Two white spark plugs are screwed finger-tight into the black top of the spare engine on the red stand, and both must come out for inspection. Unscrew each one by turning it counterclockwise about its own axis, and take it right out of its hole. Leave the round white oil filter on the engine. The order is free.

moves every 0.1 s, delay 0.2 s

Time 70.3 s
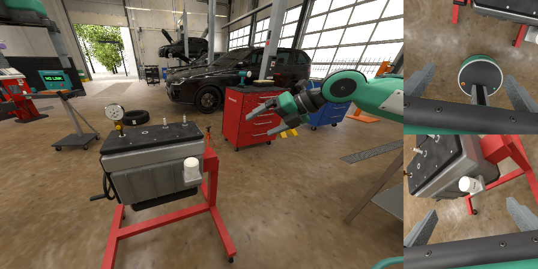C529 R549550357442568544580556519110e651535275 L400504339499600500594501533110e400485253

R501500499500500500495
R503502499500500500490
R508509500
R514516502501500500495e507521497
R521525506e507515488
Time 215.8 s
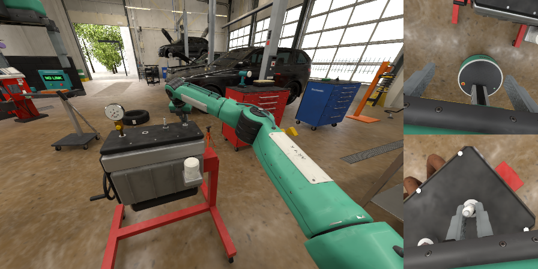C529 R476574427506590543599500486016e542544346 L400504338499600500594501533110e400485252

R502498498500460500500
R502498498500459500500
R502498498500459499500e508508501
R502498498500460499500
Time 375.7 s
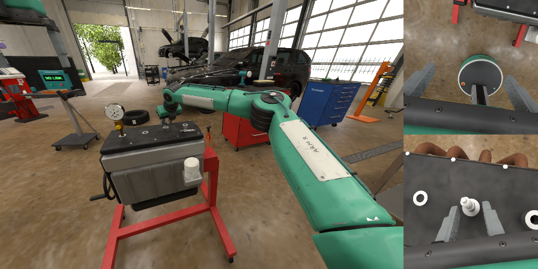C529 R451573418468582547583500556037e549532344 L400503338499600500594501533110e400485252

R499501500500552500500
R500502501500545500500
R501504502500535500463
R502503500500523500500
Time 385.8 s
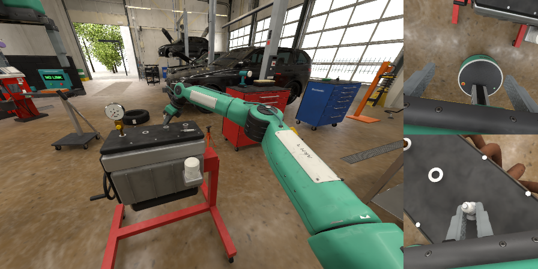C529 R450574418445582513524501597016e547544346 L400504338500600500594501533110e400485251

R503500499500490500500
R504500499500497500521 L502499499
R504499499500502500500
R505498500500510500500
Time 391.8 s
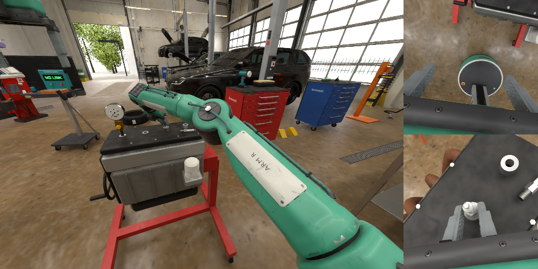C529 R450574419525582552590500457016e509536331 L400504338500600500594501533110e400486252

R501498497500486500500 L502499499
R501498497500477500500e537481513
R501497496499469500500
R502496495499464500500
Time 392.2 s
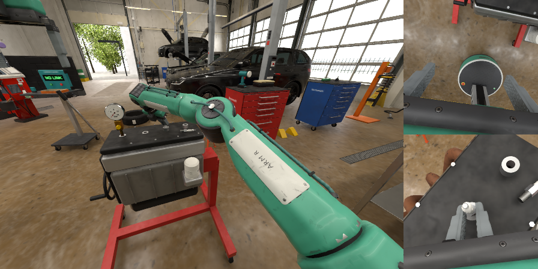C529 R450574419520582554594500465016e513533333 L400504338500600500594501533110e400485252

R502496495499461500500e549496514
R503496495499460500500e545503513
R503496495500460500500e540511512
R503495495500460500500e534519512
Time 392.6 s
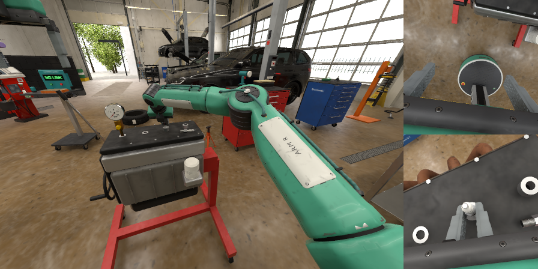C529 R450574418487582556598500522016e540528340 L400504338500600499594501533110e400485251

R504495496500459500500e526525512
R504495496500459500500e515528511 L501498497
R505495497500460500500e503529509 L501499497
R505496497500461500500e489526507
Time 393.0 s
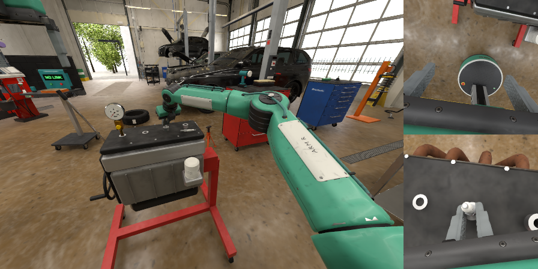C529 R450574418461582542574500568016e550534344 L401504338500600499594501533110e400485251

R504496498500462500500
R503497499501466500500
R503498499501473500500
R503499499501482501500
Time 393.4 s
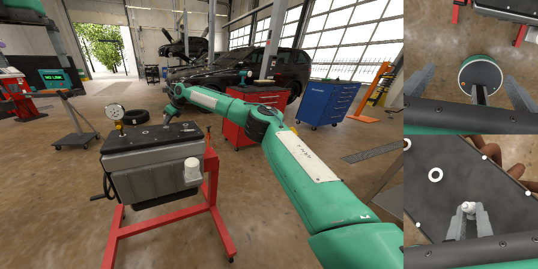C529 R450574418445582513525501597016e547544346 L400504338500600500594501533110e400485251

R503499499500490501500
R503499499500497500521
R504499499500502500500 L502499499
R504498499500510500500
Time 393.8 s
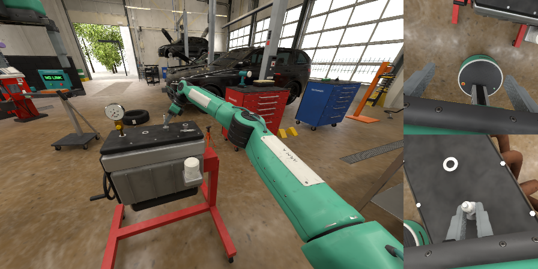C529 R450574418443582497495500600016e535547345 L400504338500600500594501533110e400485252

R504497499500521500500
R504495498501532500500e540487504 L501499499
R503495496500540500500e532478499
R501496495500545500500e517470493
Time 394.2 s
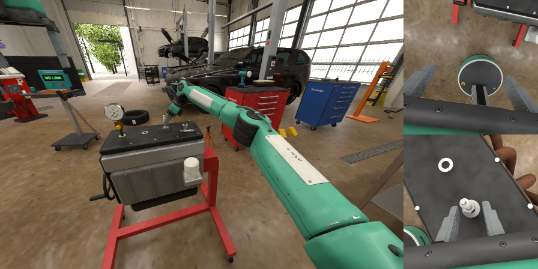C529 R450574419443582506510500599037e542547347 L400504338499600500594501533110e400485252

R499498496500547500500
R499499497500548500500
R498500498500551500500 L499500499
R498500498500553500500e447481483
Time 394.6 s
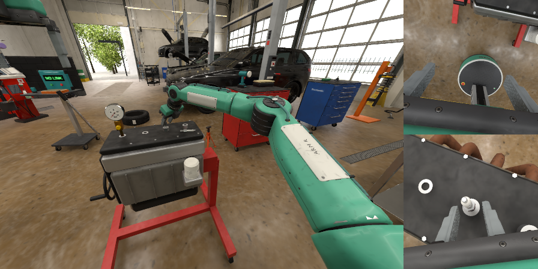C529 R451573418458582539567499574037e551535345 L400504338499600500594501533110e400486252

R498500500500553500500 L500499498
R499500501500551500500
R500503501500544500500
R501504501500535500463
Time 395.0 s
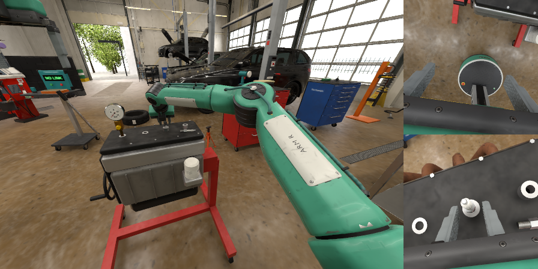C529 R450573418496582557600500508037e532526338 L400504338499600500594501533110e400486252

R502503500500522500500
R503501498500510500500
R502500498
R502500498500497500500 L502499499
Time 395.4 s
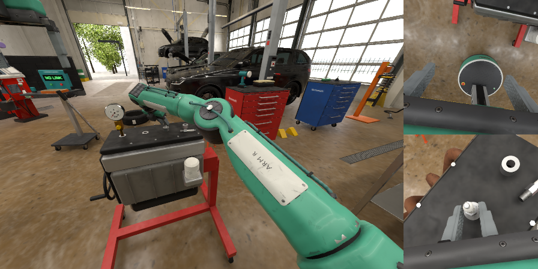C529 R450574419525582552591500458017e509536331 L400504338500600500594501533110e400486252

R501499498500489500500e516489506 L502499499
R501498497500482500500
R501497496499474500500
R501496495499467500500
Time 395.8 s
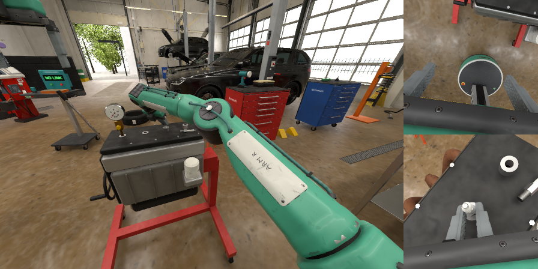C529 R450574419522582553592500462016e512534332 L400504338500600500594501533110e400486252

R502496495499462500500e551491514
R502496495499460500500e547498513
R503496495499459500500e543508514
R503496495499459500500e538516513
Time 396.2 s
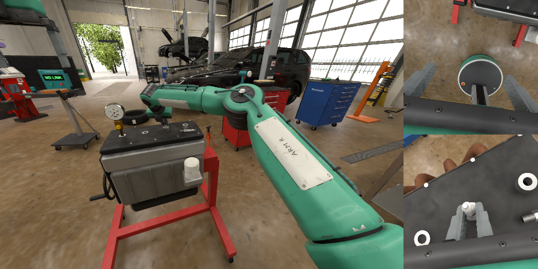C529 R450574418496582558600500507016e532527337 L400504338500600499594501533110e400485251

R504495495500460500500
R504495496500460500500
R504495496500460499500 L501498497
R505495497500460500500
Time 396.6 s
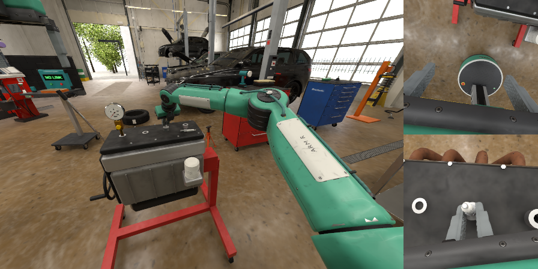C529 R450574418464582545579500562016e549532343 L400504338500600499594501533110e400485251

R504496498500461500500e483525504
R504497499500463500500e468520500
R503498499501469500500e460513497
R503499499501477501500
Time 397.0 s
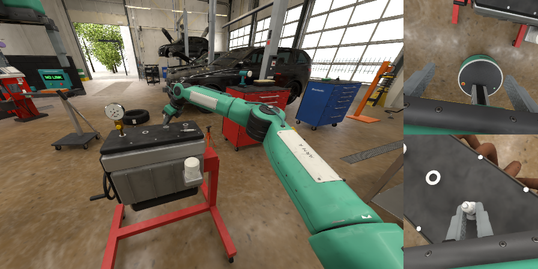C529 R450574418446582517531500595016e549543346 L400504338500600500594501533110e400485251

R503499499500486501500
R503499499500493501500 L502499499
hold
hold
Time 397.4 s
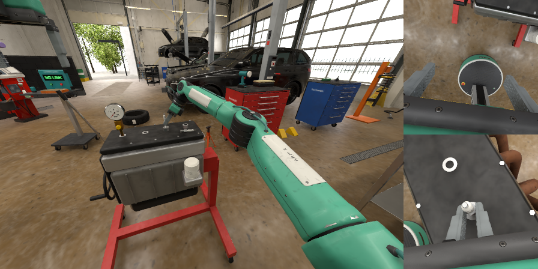C529 R450574418443582498496500600016e535547345 L400504338500600500594501533110e400485252

L502499499
hold
R503499499500501500521
R503499500500502500500
